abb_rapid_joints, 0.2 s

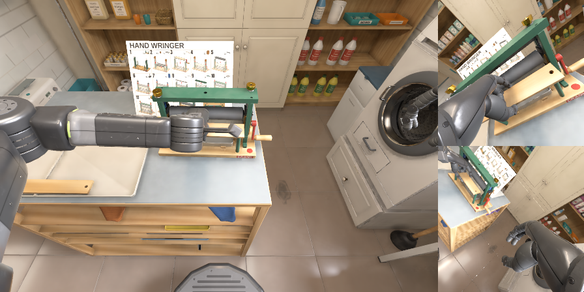R joints 95 98 -69 121 100 -76 6, 336 -398 1161, 0 0 -100, 94 34 0, 33, tips 15 23 125, 24 70 126, 6 71 126, -10 40 66, -21 39 60. L joints 83 29 -99 113 27 -80 95, 499 46 980, 25 -2 -97, -97 0 -25, 15, tips 15 -35 124, 22 -94 126, 6 -36 72, -9 -33 67, -20 -34 60. Torso joints 351. Base. Head 0 50. Camera 72 -2 1438, 64 0 -77, 0 -100 0
T_ROB_R: MoveAbsJ [95.5,98.1,-68.7,121.3,100.2,-75.8,5.5], vmax, fine, tool0;
T_ROB_R: g_MoveTo 32.7;
T_ROB_R: Set_thumb [15.1,22.9,124.7];
T_ROB_R: Set_index [24.1,70.4,125.6];
T_ROB_R: Set_middle [6.3,70.8,125.7];
T_ROB_R: Set_ring [-10.1,40.3,66.2];
T_ROB_R: Set_little [-21.2,39.0,59.6];
T_ROB_L: MoveAbsJ [83.4,28.6,-98.7,113.1,27.4,-80.5,95.1], vmax, fine, tool0;
T_ROB_L: g_MoveTo 14.8;
T_ROB_L: Set_thumb [14.5,-35.1,124.0];
T_ROB_L: Set_index [21.8,-94.1,125.8];
T_ROB_L: Set_middle [6.0,-35.7,72.2];
T_ROB_L: Set_ring [-9.4,-32.7,66.9];
T_ROB_L: Set_little [-19.9,-34.1,60.4];
Set_torso [350.9];
Set_base [0.0,0.0,0.0];
Set_head [0.0,50.0];

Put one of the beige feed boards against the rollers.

T_ROB_R: g_MoveTo 33.1;
T_ROB_R: Set_thumb [15.2,22.9,124.7];
T_ROB_R: Set_ring [-10.2,40.3,65.9];
T_ROB_R: Set_little [-21.4,39.4,59.1];
T_ROB_L: MoveAbsJ [83.1,28.4,-98.4,111.9,27.4,-79.9,95.2], vmax, fine, tool0;
T_ROB_L: g_MoveTo 0.1;
T_ROB_L: Set_thumb [15.5,-40.7,122.5];
T_ROB_L: Set_index [21.4,-89.7,126.2];
T_ROB_L: Set_middle [6.0,-35.6,72.2];
T_ROB_L: Set_ring [-9.6,-32.6,66.8];
T_ROB_L: Set_little [-19.4,-34.2,60.6];
Set_base [-0.1,0.0,0.0];
